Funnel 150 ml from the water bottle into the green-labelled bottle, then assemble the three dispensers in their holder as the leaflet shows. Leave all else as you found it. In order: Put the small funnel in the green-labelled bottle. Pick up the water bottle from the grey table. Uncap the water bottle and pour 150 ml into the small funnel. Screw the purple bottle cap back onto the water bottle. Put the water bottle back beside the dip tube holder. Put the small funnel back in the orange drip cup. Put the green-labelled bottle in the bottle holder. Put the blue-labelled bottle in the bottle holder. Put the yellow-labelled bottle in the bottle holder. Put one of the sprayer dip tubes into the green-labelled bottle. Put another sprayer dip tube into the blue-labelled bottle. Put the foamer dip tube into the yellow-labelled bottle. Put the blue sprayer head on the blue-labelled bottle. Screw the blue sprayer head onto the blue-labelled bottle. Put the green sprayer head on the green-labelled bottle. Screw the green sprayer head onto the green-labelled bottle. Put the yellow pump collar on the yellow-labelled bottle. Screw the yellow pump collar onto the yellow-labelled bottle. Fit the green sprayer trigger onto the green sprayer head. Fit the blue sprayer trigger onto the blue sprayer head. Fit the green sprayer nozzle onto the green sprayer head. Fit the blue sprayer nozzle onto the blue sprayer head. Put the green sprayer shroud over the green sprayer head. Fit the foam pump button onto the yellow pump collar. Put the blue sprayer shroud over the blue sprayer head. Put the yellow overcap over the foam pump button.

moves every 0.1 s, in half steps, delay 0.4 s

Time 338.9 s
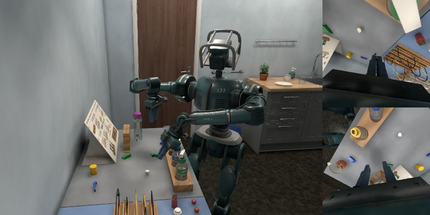C519 R489626550500600501457501410036e457590614 L498642485446584493529510405004e601586477

R545502432500444500500e535494429 L570528492471514541500
R532502452498460499500e528498451 L549534499478508529500
R524502463498468499500 L534534503482506524500e552572530
R524504463498470499500 L534534503483504522500
R525506462499468502500 L531536504481504521500
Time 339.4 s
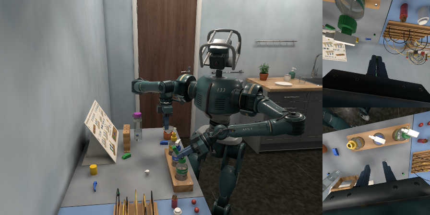C519 R505625525499600501523501403036e465585585 L519636474412545490505488401004e642597474

R524506461499468502500 L520538506481504521500
R524506461500468500500 L507540507482502519500
R524508461498468499500 L503540509484502521500
R525510459498464499500 L502540508484502521500
R529518445500452500500 L480530501487500516500
